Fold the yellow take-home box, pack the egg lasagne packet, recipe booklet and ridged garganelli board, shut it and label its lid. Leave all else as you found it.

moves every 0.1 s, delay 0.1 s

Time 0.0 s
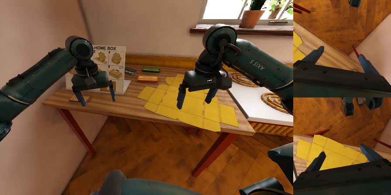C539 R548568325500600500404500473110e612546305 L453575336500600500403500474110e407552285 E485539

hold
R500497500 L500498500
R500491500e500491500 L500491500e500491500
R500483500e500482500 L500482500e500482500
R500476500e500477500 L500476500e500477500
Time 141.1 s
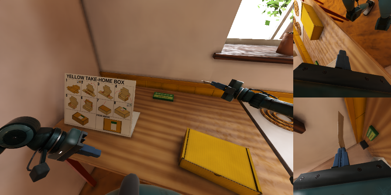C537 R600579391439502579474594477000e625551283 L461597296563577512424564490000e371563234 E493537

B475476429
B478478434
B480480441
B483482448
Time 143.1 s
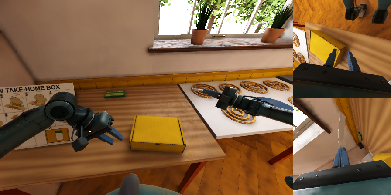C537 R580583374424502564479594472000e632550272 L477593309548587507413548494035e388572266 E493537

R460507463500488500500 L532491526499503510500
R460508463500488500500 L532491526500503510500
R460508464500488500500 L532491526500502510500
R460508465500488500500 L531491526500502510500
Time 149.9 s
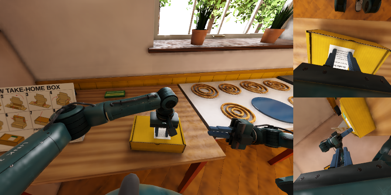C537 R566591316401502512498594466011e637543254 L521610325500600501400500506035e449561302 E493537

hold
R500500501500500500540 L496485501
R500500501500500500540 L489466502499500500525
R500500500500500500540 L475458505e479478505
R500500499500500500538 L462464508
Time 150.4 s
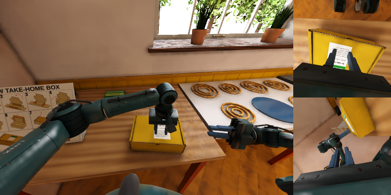C537 R566591316401502512498594466022e637543254 L519603325500600500400500506035e447558302 E493537

R500500500 L456469510e461478500
L455472509e459475497
L458474508e463477495
L462477508e468475494
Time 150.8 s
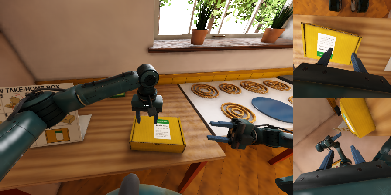C537 R566591316401502512498594466058e637543254 L501589328500600500400500506060e432548302 E493537

L468481507e474479493
L474485506e481487494
L485492503
L495497501
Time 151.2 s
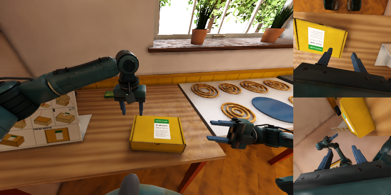C537 R566591316401502512498594466060e637542254 L487581331500600500400500506060e420540299 E493537

hold
hold
hold
hold
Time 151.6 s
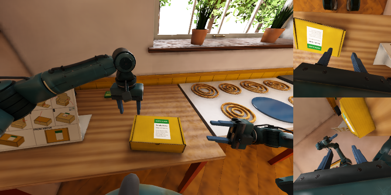C537 R566591316401502512498594466060e637543254 L486580331500600500400500506060e419540299 E493537

hold
hold
hold
hold
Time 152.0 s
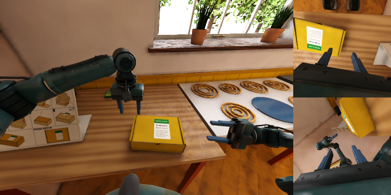C537 R566591316401502512498594466060e637543254 L486580331500600500400500506060e420540299 E493537

hold
hold
hold
hold
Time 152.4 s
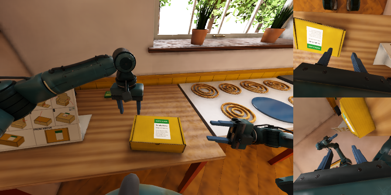C537 R566591316401502512498594466060e637543254 L486580331500600500400500506060e420540299 E493537

done
